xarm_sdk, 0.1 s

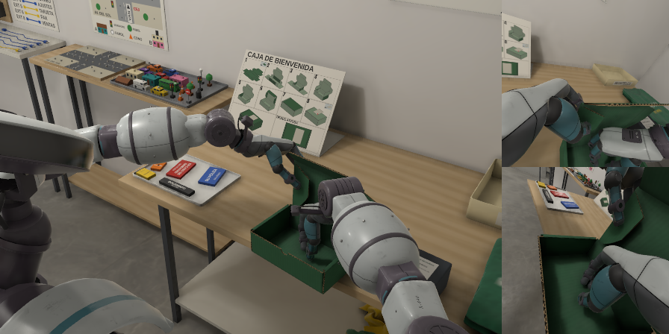R 801 -85 25, -12 1 -99, 73 67 -9, 18, tips 21 39 153, 30 77 154, 6 76 154. L 873 -3 162, -13 -73 -67, -99 11 7, 7, tips 21 -48 151, 31 -75 154, 6 -76 153. Base. Camera -97 -578 898, 68 51 -52, 60 -80 -1
right.set_servo_cartesian([800.9, -85.0, 24.9, -175.1, -5.0, 132.1])
right.set_gripper_position(128)
right.move_thumb(21.2, 38.5, 153.3)
right.move_index(29.6, 77.1, 154.3)
right.move_middle(6.1, 76.5, 154.2)
left.set_servo_cartesian([873.3, -3.0, 161.7, 174.3, -47.9, -92.3])
left.set_gripper_position(50)
left.move_thumb(21.3, -48.4, 150.8)
left.move_index(30.6, -75.0, 153.7)
left.move_middle(5.6, -76.4, 153.4)
base.move(0.0, 0.0, 0.0)

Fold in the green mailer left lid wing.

right.set_servo_cartesian([800.2, -86.2, 13.0, -174.2, -5.7, 132.1])
right.set_gripper_position(186)
right.move_thumb(21.2, 38.5, 153.0)
right.move_index(29.6, 76.4, 154.1)
right.move_middle(5.1, 93.6, 161.2)
left.set_servo_cartesian([875.3, 2.6, 163.1, 174.2, -47.9, -92.2])
left.set_gripper_position(0)
left.move_thumb(21.6, -50.5, 149.8)
left.move_index(30.5, -73.0, 152.9)
left.move_middle(5.7, -75.0, 152.9)
